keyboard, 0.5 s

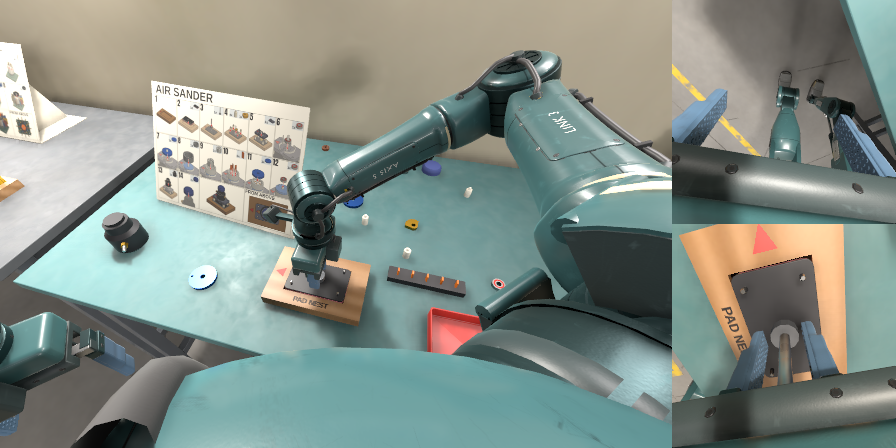R -37 480 298, 0 100 0, 24 0 97, 36. L -318 377 71, 0 100 -1, 87 0 50, 110. Base. Head -30 48. Camera 531, 0 74 67, 100 0 0

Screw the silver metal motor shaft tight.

R> x36
